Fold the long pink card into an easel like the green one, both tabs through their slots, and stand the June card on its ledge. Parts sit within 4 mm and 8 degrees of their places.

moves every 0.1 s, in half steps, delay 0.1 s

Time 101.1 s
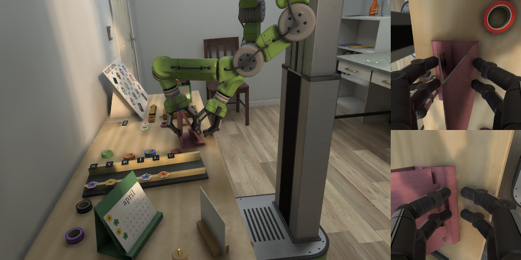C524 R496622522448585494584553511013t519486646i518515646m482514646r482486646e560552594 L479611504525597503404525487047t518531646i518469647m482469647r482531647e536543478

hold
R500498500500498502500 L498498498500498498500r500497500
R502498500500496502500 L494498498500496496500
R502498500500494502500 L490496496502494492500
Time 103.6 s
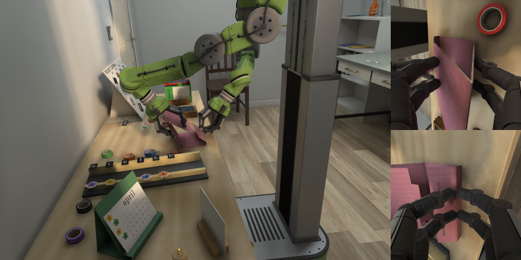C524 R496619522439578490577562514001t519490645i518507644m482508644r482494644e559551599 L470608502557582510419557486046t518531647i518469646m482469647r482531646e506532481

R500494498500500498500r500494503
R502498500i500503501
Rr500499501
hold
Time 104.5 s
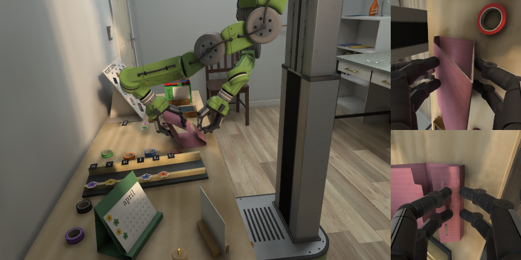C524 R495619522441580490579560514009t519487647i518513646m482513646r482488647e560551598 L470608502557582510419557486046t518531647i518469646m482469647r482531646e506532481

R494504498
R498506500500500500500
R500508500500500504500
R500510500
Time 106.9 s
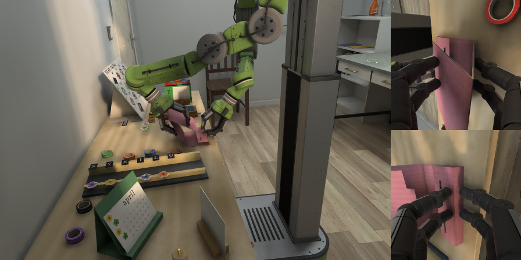C524 R500622523438578495578562507009t519487647i518513646m482513646r482488647e556552598 L474608506557582505419558493046t518531647i518469646m482469647r482531646e509532484

R510500500500504500500 L508500504
R506500500 L506500502
hold
hold
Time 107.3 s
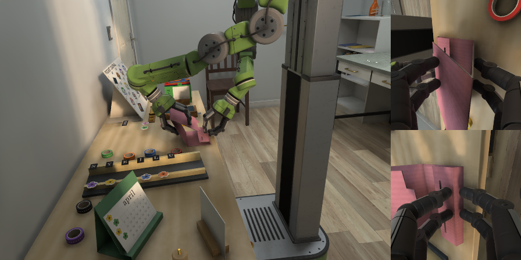C524 R501622524438578496578562505009t519487647i518513646m482513646r482488647e555552598 L476608507558582503418558495046t518531647i518469646m482469647r482531646e510532485

hold
L494496500
L486490498
L478486498500498500500
L470482498
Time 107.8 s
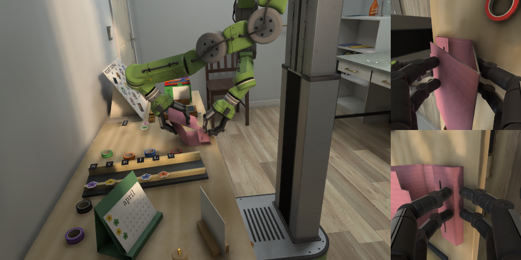C524 R501622524438578496578562505009t519487647i518513646m482513646r482488647e555552598 L473607507558582504419558495046t518531647i518469646m482469647r482531646e507531485

L464480498
L462480496
L460480496
L458478498
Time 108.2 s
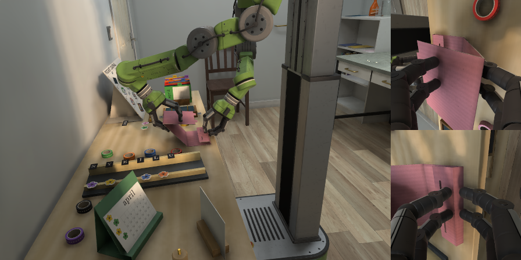C524 R501622524438578496578562505009t519487647i518513646m482513646r482488647e555552598 L465603506558581504419558494046t518531647i518469646m482469647r482531646e499526486

Rr500501500 L458478498500498502500
L462480498
L466482500500500506500
L470482502500500510500
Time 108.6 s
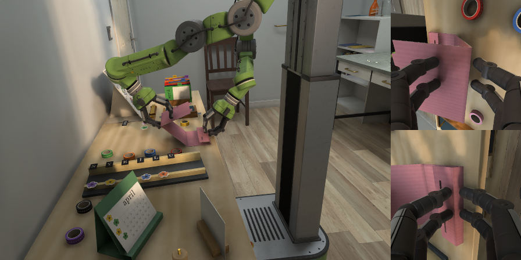C524 R501622524438578496578562505009t519487647i518513646m482513646r482488647e555552598 L456599506557582504418557494046t518531647i518469646m482469647r482531646e492521487

L474480502498500512500
L476478500498500514500
L476472502498500516500
L478468502498500518500
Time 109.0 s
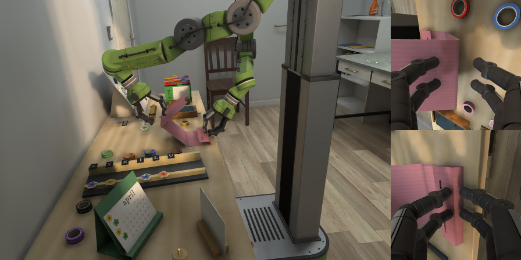C524 R501622524438578496578562505009t519487647i518513646m482513646r482488647e555552598 L450595507549587503413549493046t518531647i518469646m482469647r482531646e493520487

L480464502498500518500
L484466502500500516500
L490476500500500512500
L496486500
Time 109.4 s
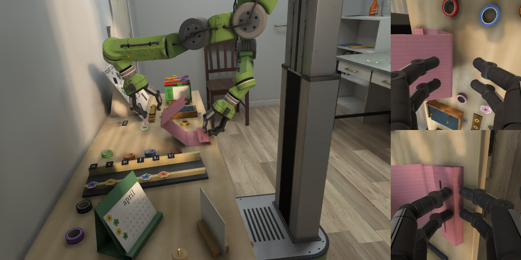C524 R501622524438578496578562505009t519487647i518513646m482513646r482488647e555552598 L446589507538592503408538493046t518531647i518469646m482469647r482531646e496520487

Rr500501499
hold
hold
hold
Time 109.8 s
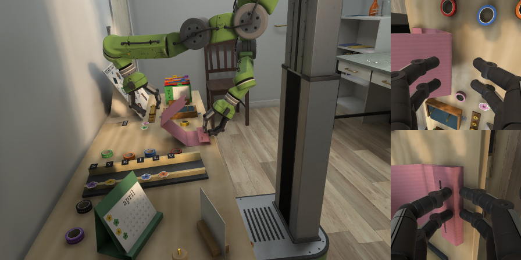C524 R501622524438578496578562505009t519487647i518513646m482513646r482488646e555552598 L446588507538592503408538493046t518531647i518469646m482469647r482531646e496520487

L514486500500502506500
L530472502498502512500
L552456505498500518500
Re500502498 L568448509498500520500e596504489
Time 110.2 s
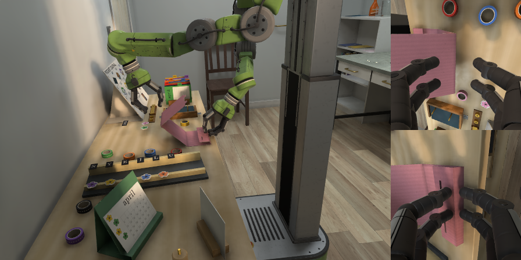C524 R501622524438579496578562505009t519487647i518513646m482513646r482488646e555552598 L451583508530595502405530493046t518531647i518469646m482469647r482531646e506522486

Rr500500501e500504498 L578450511498500522500e604502487
L580460511498500522500
L584476511498500520500
L586488513498500518500
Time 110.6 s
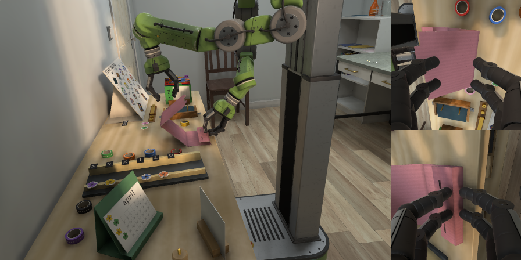C524 R502622524438578496578562505009t519487647i518513646m482513646r482487647e555552599 L466575510514599501401514493046t518531647i518469646m482469647r482531646e529525482

L592496515498500518500
L594500517498500516500
Rr500500499 L586500517498500512500
L574504515498500508500
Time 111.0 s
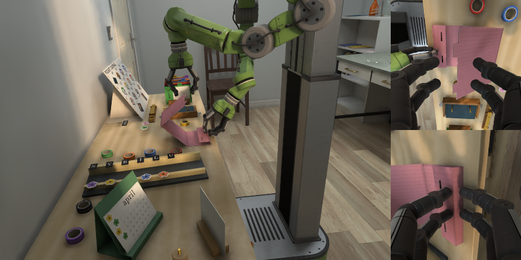C524 R502622524438579496578562505009t519487647i518513646m482513646r482487647e555552599 L482574513502600500400502493046t518531647i518469646m482469647r482531646e544529478

L556516513500502504500
L540528510
Rr500501500 L522540508
L510546504
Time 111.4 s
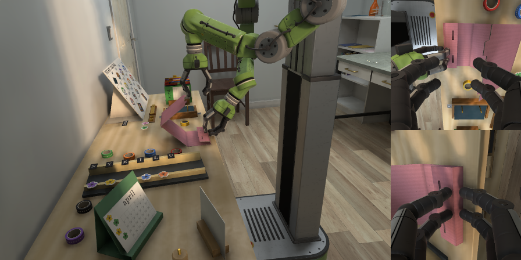C524 R502622524438578496578562505009t519487647i518513646m482513646r482487646e555552598 L493579516499600500400499493046t518531647i518469646m482469647r482531646e555534473

L498546502
L492540500t500503500i500497500m500497500r500503500
L486528500
L484512498m500497500
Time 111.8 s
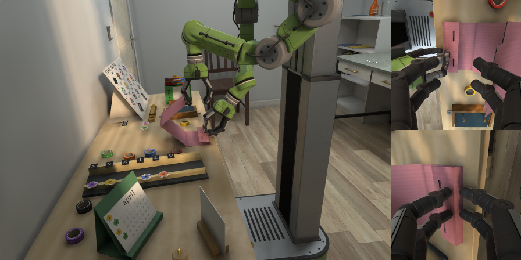C524 R502622524438578496578562505009t519487647i518513646m482513646r482487646e555552598 L491587516500600500400500493050t518533646i518467646m482468647r482533646e554538473

L476504496t500504500i500496500m500495500r500504500
L470502496t500503500m500497500r500503500
L462500498t500506500i500494500m500494500r500506500
L458500496t500502500i500497500m500497500r500503500
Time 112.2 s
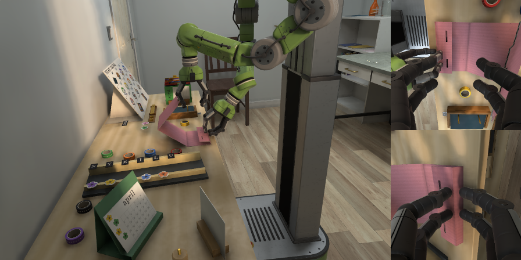C524 R502622524438578496578562505009t519487647i518513646m482513646r482487646e555552598 L485588516500600500400500493057t518537646i518464646m482464647r482536646e550538475

L456500496t500506500i500493500m500493500r500507500
L456500496t500502500i500497500m500497500r500503500
L458500496t500507500i500493500m500493500r500507500
Rr500501501 L462502496t500502500i500498500m500498500r500502500
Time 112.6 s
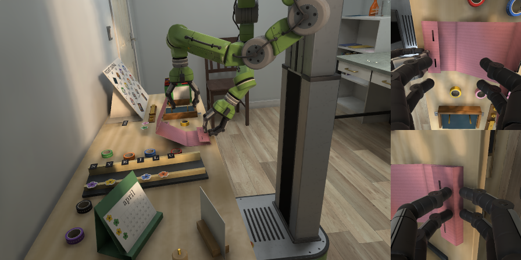C524 R502622524438578496578562505009t519487647i518513646m482513646r482487646e555552598 L476588515500600500400500493067t518542646i518458646m482458647r482542646e543537479

L468502496t500507500i500493500m500493500r500507500
L474504496t500502500i500498500m500498500r500502500
L480512494t500507500i500493500m500493500r500507500
L486522494t500502500i500498500m500498500r500502500
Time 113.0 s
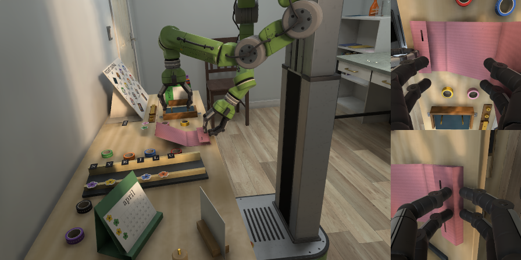C524 R501622524438578496578562505009t519487647i518513646m482513646r482488647e555552598 L470589515500600500400500494077t518546647i518454646m482454647r482546646e539537480

L490534492t500507500i500492500m500493500r500507500
Rr500501499 L492546490t500501500i500498500m500498500r500502500
L494550488t500507500i500493500m500493500r500507500
L494552486t500501500i500499500m500499500r500501500
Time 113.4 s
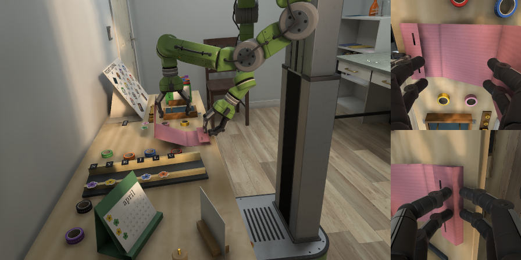C524 R502622524438578496578562505009t519487647i518513646m482513646r482488647e555552598 L468597513500600500400500494087t518551647i518449647m482449647r482551647e538540480

Rr500500499 L496552488t500506500i500494500m500494500r500506500
L500554488t500501500i500499500m500499500r500501500
L498554488t500506500i500494500m500493500r500507500
L498554488t500506500i500493500m500493500r500507500
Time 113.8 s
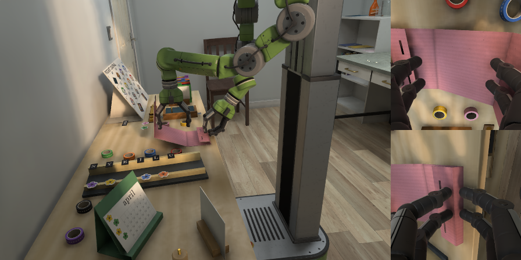C524 R501622524438578496578562505009t519487647i518513646m482513646r482487646e555552598 L467608510500600500400500493095t518556647i518445647m482445647r482555647e538543480

L496550490i500494500
Rr500501500 L496546492
L498540494
L500534496
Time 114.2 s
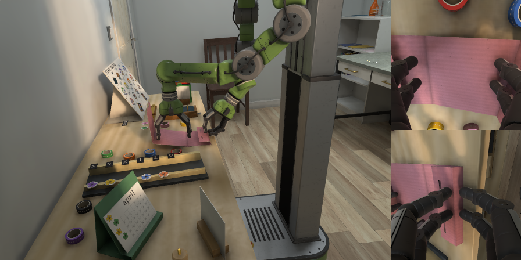C524 R501622524438578496578562505009t519487647i518513646m482513646r482487646e555552598 L466619509500600500400500493107t518562647i518439647m482438647r482562647e537546480

L500528496
L500524498
L502520498
Rt500497500i500503500m500503500r500497500 L504516500
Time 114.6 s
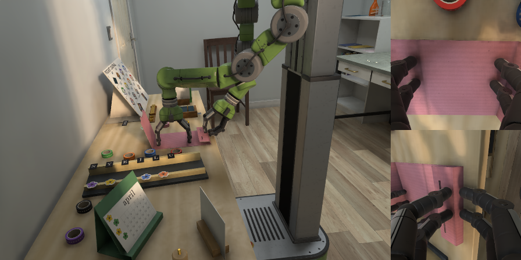C524 R502622524438578496578562505009t519487647i518513646m482513646r482487646e555552598 L465624508500600500400500494109t518562647i518437646m482437646r482562647e536547480

R506496500500500498500t500494500i500506500m500506500r500493500 L506518500m500502500
R510492500500500496500t500494500r500492500
R512488502500498494500r500494500
R514484504502498490500t500498500i500503500m500503500r500498500 Li500502501m500503501
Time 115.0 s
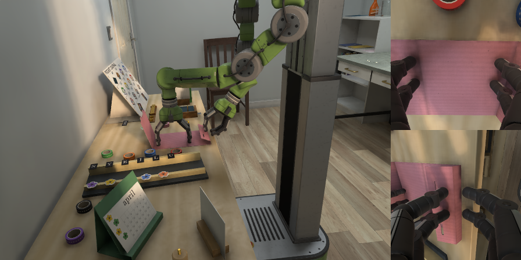C524 R504621524440580496580560505021t519481647i518518646m482518646r482480646e555552599 L465624508500600500400500494109t518562647i518437646m482436646r482562646e535547480

R510480504502498486500t500493500i500507500m500507500r500494500
R506476502502500484500t500492500i500509500m500508500r500493500
R500472502502500476500i500507500 Lm500504501
R498468502504500466500 Li500503501
